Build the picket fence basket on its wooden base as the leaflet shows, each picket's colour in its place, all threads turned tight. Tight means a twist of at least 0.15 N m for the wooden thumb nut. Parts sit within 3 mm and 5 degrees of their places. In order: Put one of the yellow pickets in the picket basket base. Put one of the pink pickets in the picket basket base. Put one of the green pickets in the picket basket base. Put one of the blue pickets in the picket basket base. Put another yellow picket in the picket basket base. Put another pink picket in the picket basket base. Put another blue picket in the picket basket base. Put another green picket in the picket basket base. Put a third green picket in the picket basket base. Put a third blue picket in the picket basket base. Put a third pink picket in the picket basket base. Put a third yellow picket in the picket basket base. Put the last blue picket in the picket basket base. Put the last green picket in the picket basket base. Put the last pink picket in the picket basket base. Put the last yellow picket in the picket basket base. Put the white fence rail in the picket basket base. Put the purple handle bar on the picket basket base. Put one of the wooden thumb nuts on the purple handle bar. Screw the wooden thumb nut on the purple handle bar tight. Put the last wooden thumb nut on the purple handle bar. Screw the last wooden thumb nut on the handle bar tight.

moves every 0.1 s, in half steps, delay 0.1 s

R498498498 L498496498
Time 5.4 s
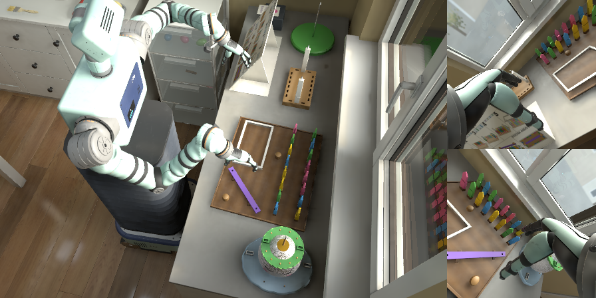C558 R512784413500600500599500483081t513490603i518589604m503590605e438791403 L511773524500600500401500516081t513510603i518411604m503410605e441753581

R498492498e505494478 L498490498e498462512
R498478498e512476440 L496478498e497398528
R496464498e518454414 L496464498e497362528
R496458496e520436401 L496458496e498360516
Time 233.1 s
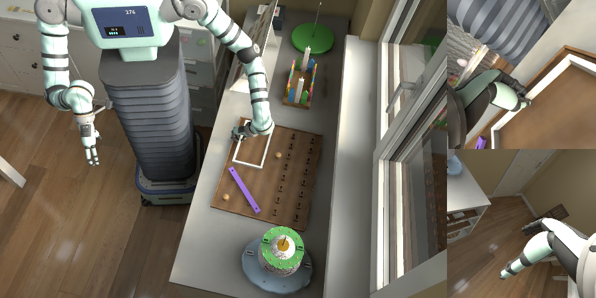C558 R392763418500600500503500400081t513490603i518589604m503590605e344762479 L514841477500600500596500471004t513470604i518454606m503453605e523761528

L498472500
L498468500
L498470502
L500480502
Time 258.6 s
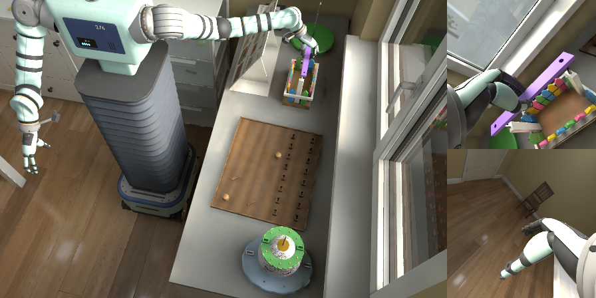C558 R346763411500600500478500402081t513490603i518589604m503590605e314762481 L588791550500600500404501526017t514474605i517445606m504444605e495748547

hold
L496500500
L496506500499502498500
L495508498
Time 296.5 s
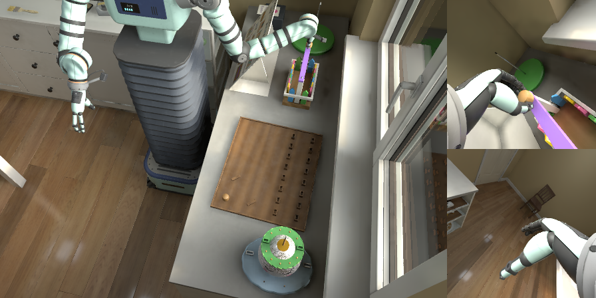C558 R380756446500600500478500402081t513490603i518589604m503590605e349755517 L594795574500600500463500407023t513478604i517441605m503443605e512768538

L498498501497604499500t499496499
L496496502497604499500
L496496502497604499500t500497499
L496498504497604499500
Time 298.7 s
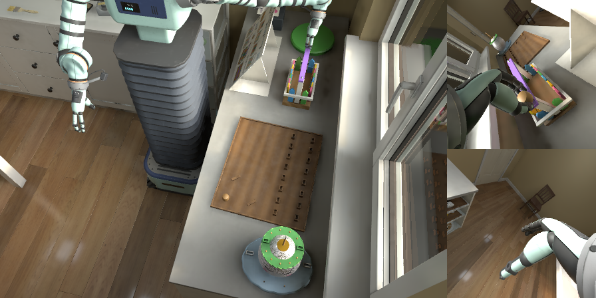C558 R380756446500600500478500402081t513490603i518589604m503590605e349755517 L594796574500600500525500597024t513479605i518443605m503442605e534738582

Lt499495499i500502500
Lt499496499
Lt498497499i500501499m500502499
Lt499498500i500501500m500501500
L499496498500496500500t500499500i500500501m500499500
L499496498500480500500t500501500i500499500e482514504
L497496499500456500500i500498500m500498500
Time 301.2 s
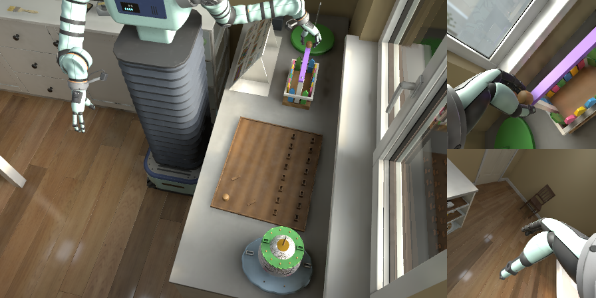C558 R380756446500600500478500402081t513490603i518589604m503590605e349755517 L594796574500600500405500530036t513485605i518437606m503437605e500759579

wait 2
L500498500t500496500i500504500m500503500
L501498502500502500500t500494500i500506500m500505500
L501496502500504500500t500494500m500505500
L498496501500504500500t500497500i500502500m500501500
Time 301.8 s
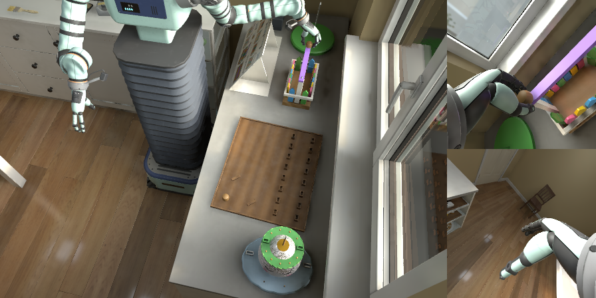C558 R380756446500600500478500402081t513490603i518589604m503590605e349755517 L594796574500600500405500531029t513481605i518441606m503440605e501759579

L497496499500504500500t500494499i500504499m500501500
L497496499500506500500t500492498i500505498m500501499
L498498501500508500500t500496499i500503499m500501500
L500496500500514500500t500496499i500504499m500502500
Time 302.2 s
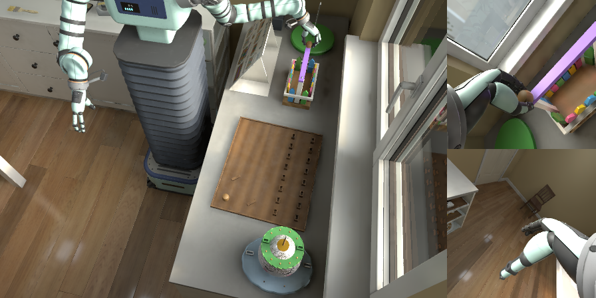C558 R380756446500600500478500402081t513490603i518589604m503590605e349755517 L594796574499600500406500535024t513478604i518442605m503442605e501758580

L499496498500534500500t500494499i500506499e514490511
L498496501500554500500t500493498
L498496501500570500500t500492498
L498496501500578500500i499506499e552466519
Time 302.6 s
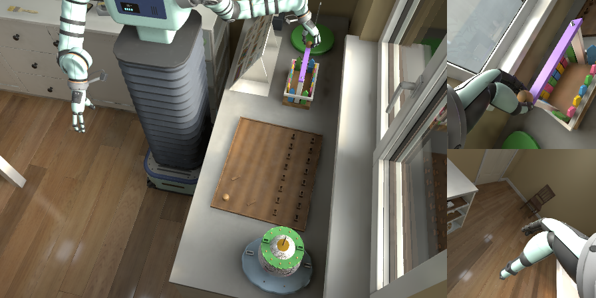C558 R380756446500600500478500402081t513490603i518589604m503590605e349755517 L594796574499600500418499557024t513478604i518442605m503442605e505755583

L498496501500580500500m500502499
L498496501500582500500i499507499
L498496501500582500500
L498496501500580500500
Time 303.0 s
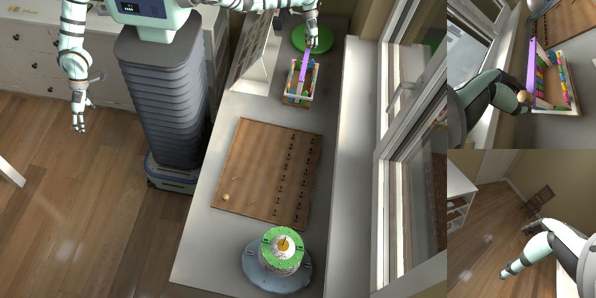C558 R380756446500600500478500402081t513490603i518589604m503590605e349755517 L594796574500600500465500594023t513478604i518442605m503442605e518747586

L498496501501574502500t500493499i500506499
L498496501501564502500t500494499i500505499
L498496501500538500500t500495499
Lt500496499i500504499m501501500
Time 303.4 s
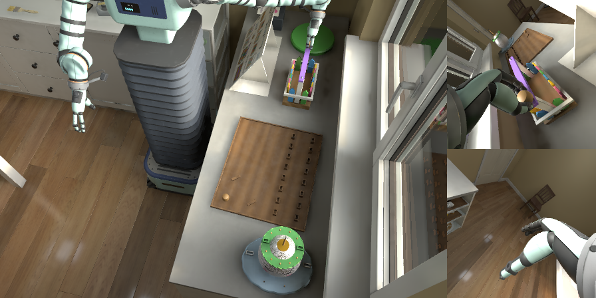C558 R380756446500600500478500402081t513490603i518589604m503590605e349755517 L594796574500600499521501598024t513478604i518442606m503442605e533738583

L497496499t500497499
Lt500498500i500503499
Li500502500m500501500
L498496501502498499500t500499500i500501500m500501500
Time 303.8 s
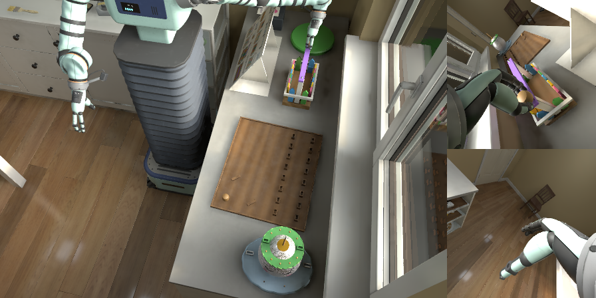C558 R380756446500600500478500402081t513490603i518589604m503590605e349755517 L594796574500600499525500597025t513479604i518442605m504442605e534738582

L497496499502490499500t500500499i500499500m500499500e493512499
L497496499500468500500t500501500i500499500m500499500
L497498499500444500500t500502500i500498500m500498500
L497496499500432500500t500503500i500497500m500497500
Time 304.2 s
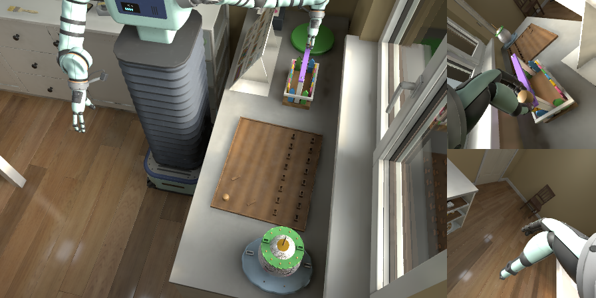C558 R380756446500600500478500402081t513490603i518589604m503590605e349755517 L594796574500600500508500600027t513480604i518440606m504441605e531740583

L497496499500426500500t500505500i500495500m500495500
L497498499500422500500i500497500m500497500e429538506
L496498497499422498500
L498496496499422498500e435538490
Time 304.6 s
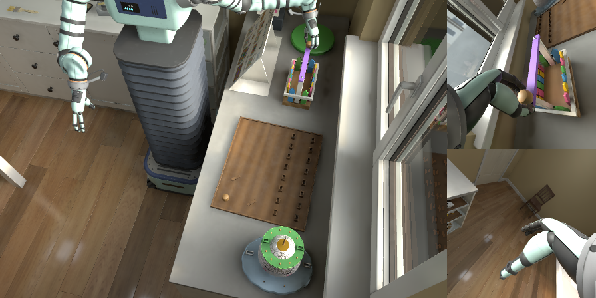C558 R380756447500600500478500402081t513490603i518589604m503590605e349755517 L594796574499600501452499588035t513484604i518436606m504437606e516748586

L499496498499424498500
L497498499499428498500
L496498497499438498500e463528476
L499496498499464498500
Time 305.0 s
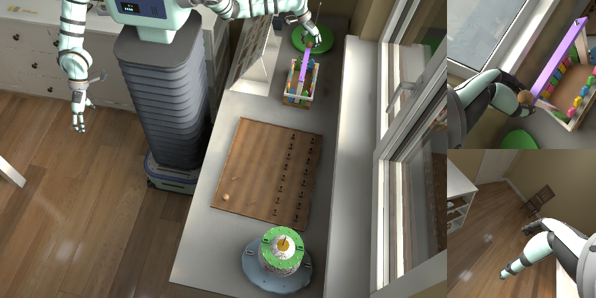C558 R380756446500600500478500402081t513490603i518589604m503590605e349755517 L594796574500600500412500548036t513485604i518436606m504437606e504755584

hold
hold
hold
Lt500494500i500507500m500506500
L497496499501502502500
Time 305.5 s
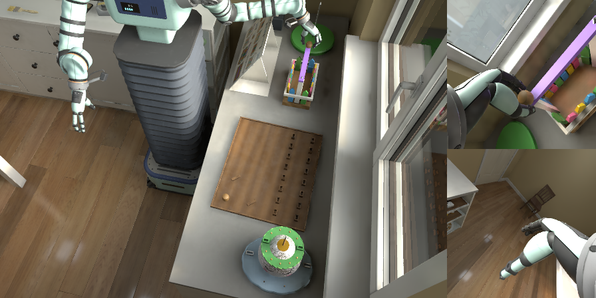C558 R380756446500600500478500402081t513490603i518589604m503590605e349755517 L594796574500600499408500539036t513485604i518436606m504437606e501757581

L497496499501504502500
L497496499500504500500t500496499i500504499m500501499
L497498499500506500500t501493498i499506498m500501499
L497498499500506500500i499505498
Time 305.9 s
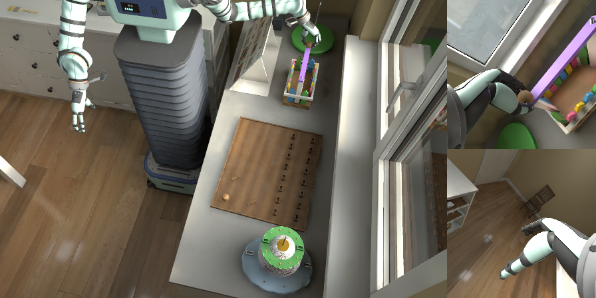C558 R380756446500600500478500402081t513490603i518589604m503590605e349755517 L594796574499600500409500541025t513480604i518442606m504442605e502757582

L497496499500508500500t501493499i499506499m500503500
L497496499499514498500i500506499
L498496501500532500500t500493499m500503499
L498496501502554499500m500502499
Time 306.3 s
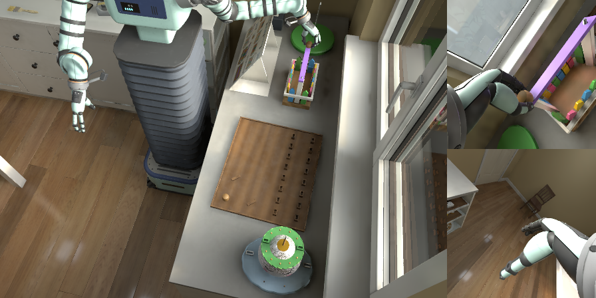C558 R380756446500600500478500402081t513490603i518589604m503590605e349755517 L594796574500600499412500548024t513478604i517442606m503443605e503756583

L498496501500566500500t499494499e543474514
L498496501500570500500t499495499i500505499
L498496501500574500500
L498496501500574500500t500496499i500504499m500501500
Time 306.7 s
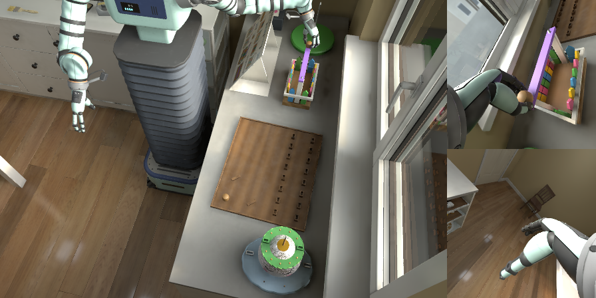C558 R380756446500600500478500402081t513490603i518589604m503590605e349755517 L594796574500600500443500582023t513478604i518443606m503443605e512750586

L498496501500572500500t500497499
L498496501501572502500i499503499
L498496501501568502500
L500494500500560500500t499494499i499505499m500502499
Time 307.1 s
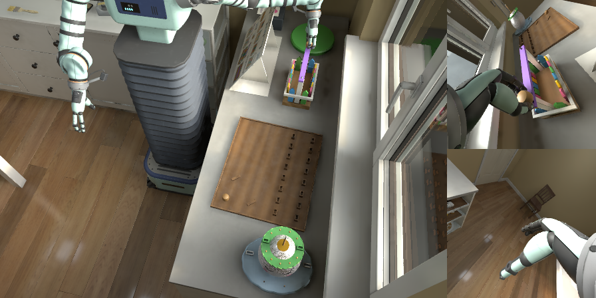C558 R380756446500600500478500402081t513490603i518589604m503590605e349755517 L594796574500600500496500600024t513479604i518442605m503442605e526742586

L497494499500536500500t499491498i500507498m501503499
L497494499502512499500i500508498
Lt500490498i500508498m500503499
Lt500491498
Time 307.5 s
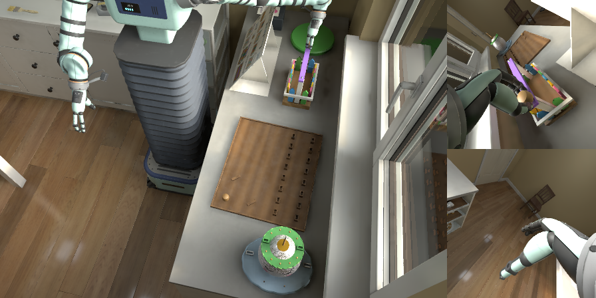C558 R380756446500600500478500402081t513490603i518589604m503590605e349755517 L594796574500600500525500597023t513478604i518443605m504443605e534737583

L497496499501500502500
Lt500492498i499506498
L497496499500498500500t500496499i500503499m500501499
L497496499500496500500t500499500i501500500m501500500
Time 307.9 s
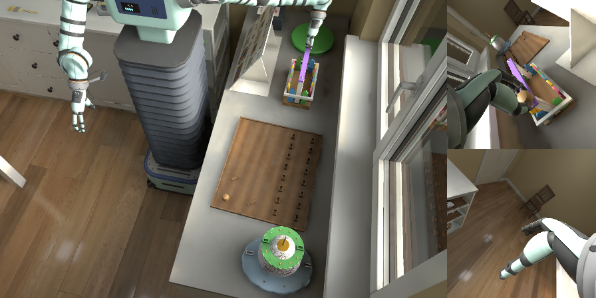C558 R380756446500600500478500402081t513490603i518589604m503590605e349755517 L594796574499600500526500597023t512478604i518443605m503443605e534737582

L497496499500480500500t500501500i500499500m500499500e484514504
L497496499500456500500t500502500i500498500m500498500
L497496499500436500500t500502500i500498500m500498500
L497496499499426498500t500503500i500497500m500497500
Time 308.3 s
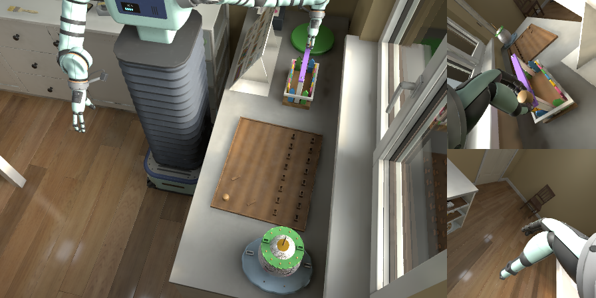C558 R380756446500600500478500402081t513490603i518589604m503590605e349755517 L594796574499600500508500600026t512480604i518441605m503441605e530740584

L497498499499424498500t500504500i500496500m500496500e427540510
L496498497500424500500
L498498496500422500500t501503500
L498498496499422498500e438536488
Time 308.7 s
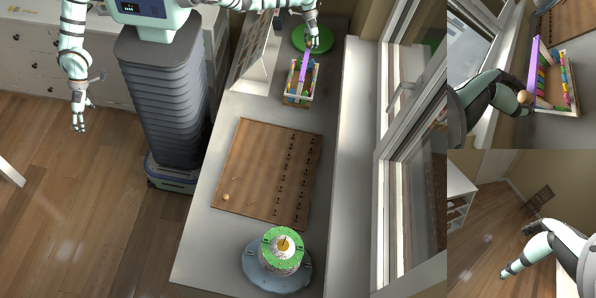C558 R380756446500600500478500403081t513490603i518589604m503590605e349755517 L594796574499600500452499588034t512483604i518437605m503437605e515748587

L497496499499426498500
L497496499501432497500
L499496498501450497500i499500500
L499496498500476500500
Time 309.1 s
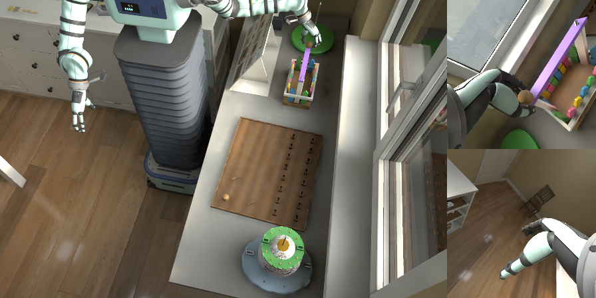C558 R380756446500600500478500402081t513490603i518589604m503590605e349755517 L594796574500600500412500548036t513485604i518436605m503437605e503755584

Le498506492
hold
hold
L497498499500502500500t500495500i500505500m500505500
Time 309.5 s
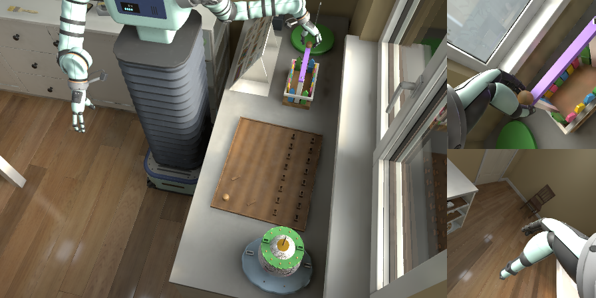C558 R380756446500600500478500402081t513490603i518589604m503590605e349755517 L594796574500600500408500538036t513485604i517436605m503437605e501756583

L497498499500504500500
L498496501500504500500i500505500
L498496501500504500500t500499500i500501500m500501500
L497496499500506500500t500497500i500502500m500501500
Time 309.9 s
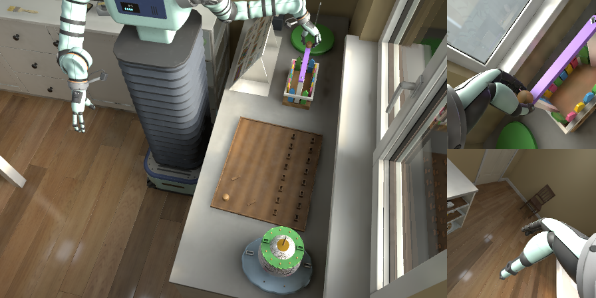C558 R380756446500600500478500402081t513490603i518589604m503590605e349755517 L594796574499600500409500540028t513481604i517441605m503441605e502756583

L497496499500506500500t500493499i500505499m500502500
L497496499500506500500t500490498i500507498m500503499
L497496499500514500500
L497496499500534500500t500490498i500508498m500504499
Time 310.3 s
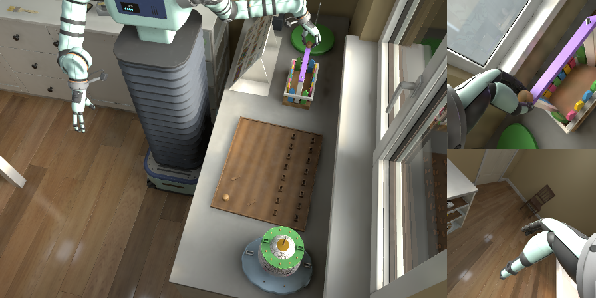C558 R380756446500600500478500402081t513490603i518589604m503590605e349755517 L594796574499600500410500545024t513479604i517442605m503442605e502755584

L498496501500554500500t500492498i500507499
L498496501499566498500t500494499i500505500e544476512
L498496501499572498500t500493498i500506499
L500496500500572500500t500492498
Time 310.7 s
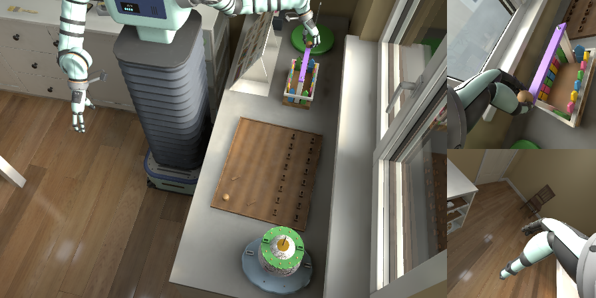C558 R380756446500600500478500402081t513490603i518589604m503590605e349755517 L594796574499600500428500569023t513478604i518442605m503442605e508751587

L498496501501572502500t500492498
L498496501501572502500t499494499i499504499m501502500
L500496500500572500500
L498496501500568500500
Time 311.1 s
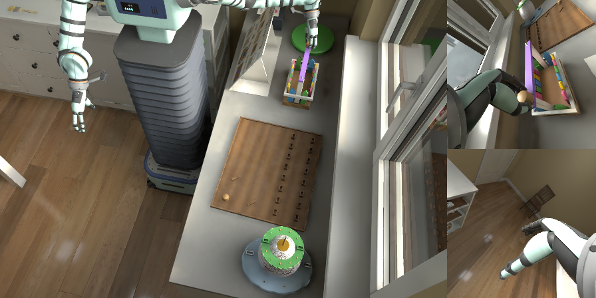C558 R380756446500600500478500402081t513490603i518589604m503590605e349755517 L594796574500600500483500598023t514478604i518443605m503443605e522743587

L498496501503560501500t499495499i500504499m500502499
L498496501503538501500t499496499i500503499
Lt499497499m500502499
hold
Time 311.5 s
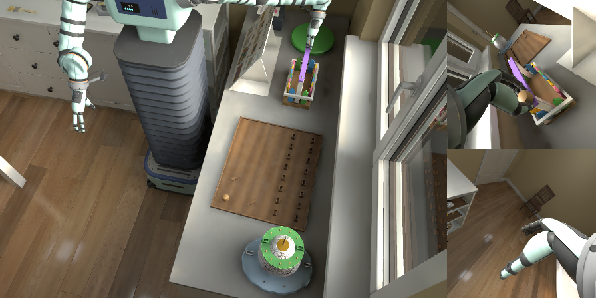C558 R380756446500600500478500402081t513490603i518589604m503590605e349755517 L594796574500600500525500597024t514479604i518442605m503443605e534737583

L497496499t499494499i500505499
hold
L497496499500496500500t500498500i500501500m500501500
L497496499500490500500t500501500i500499500m500499500
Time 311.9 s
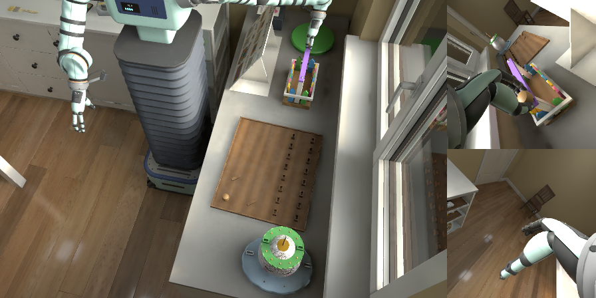C558 R380756446500600500478500402081t513490603i518589604m503590605e349755517 L594796574500600500526500597024t513479604i518443605m503443605e534737583

L497496499500468500500t500502500i500498500m500498500e471520510
L497496499500444500500t500502500i500498500m500498500
L497496499500432500500t500503500i500497500m500497500
L497498499499426498500t500503500i500496500m500496500
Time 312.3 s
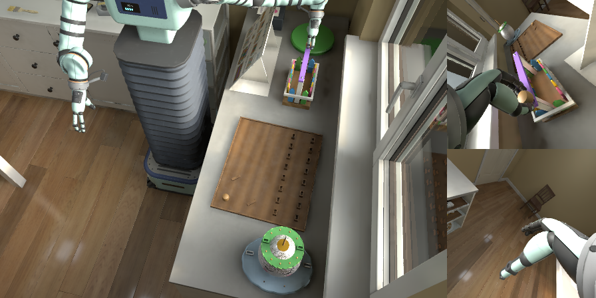C558 R380756446500600500478500402081t513490603i518589604m503590605e349755517 L594796574499600500501500600028t513481604i518441605m503441605e528741585

L497498499499422498500t500503500m500496500e428540507
L496496497499422498500
L498498496499424498500t500502500
L499498498500424500500e445532487
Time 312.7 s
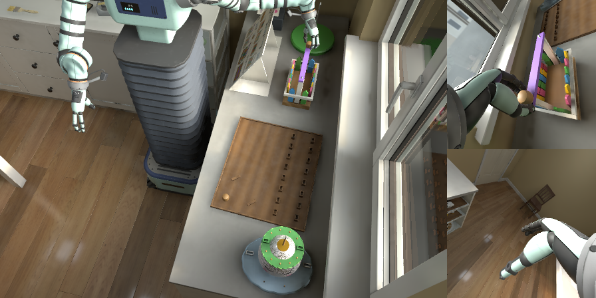C558 R380756447500600500478500402081t513490603i518589604m503590605e349755517 L594796574499600500452499588034t513483604i518437605m503437605e512748588

L497498499500428500500
L498496496499438498500
L499496498499464498500
hold
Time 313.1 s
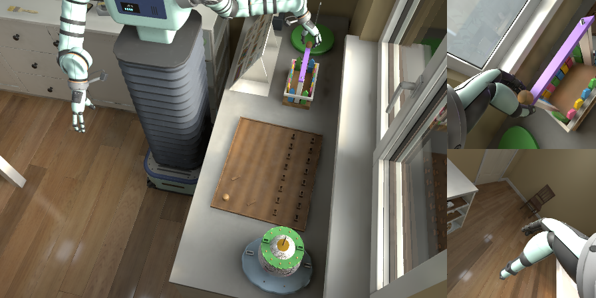C558 R380756446500600500478500402081t513490603i518589604m503590605e349755517 L594796574499600500413499548036t513485604i518437605m503436605e502754585

L498498501502498499500
hold
L499496498
Lt500497500i500503500m500503500
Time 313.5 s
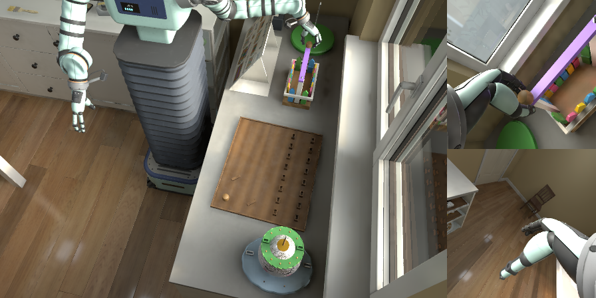C558 R380756446500600500478500402081t513490603i518589604m503590605e349755517 L594796574500600500408500539036t513485604i518437605m503436605e501755584

L497496499500502500500t500495500i500505500m500505500
L497496499500504500500t500495500m500505500
L497496499500504500500t500499500i500501500m500501500
L498498501500504500500t500496499i500503499m500502499
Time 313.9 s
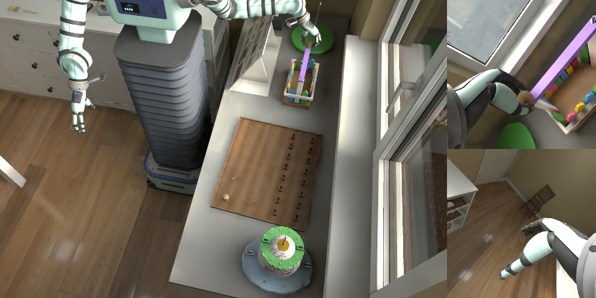C558 R380756446500600500478500402081t513490603i518589604m503590605e349755517 L594796574500600500409500540027t513481604i518441605m503441605e501755584

L498498501500504500500t500492498i499506499m500503499
L497496499500506500500t501489498i499507499m500504499
L497496499500508500500t500492499m500502500
L500496500500514500500m500503500
